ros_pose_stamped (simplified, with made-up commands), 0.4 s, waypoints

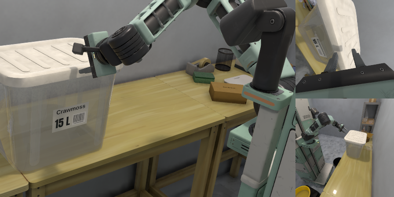R 703 148 1260, 86 -10 -50, 49 -6 87, 44. Camera -140 855 1684, 58 -69 -43, -73 -68 12
pose: {position: {x: 0.7026, y: 0.1478, z: 1.2596}, orientation: {x: 0.646, y: 0.575, z: 0.334, w: 0.375}}
gripper: {position: 0.0438}

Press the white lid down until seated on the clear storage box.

pose: {position: {x: 0.7363, y: 0.1451, z: 1.2767}, orientation: {x: 0.697, y: 0.624, z: 0.238, w: 0.260}}
gripper: {position: 0.0278}
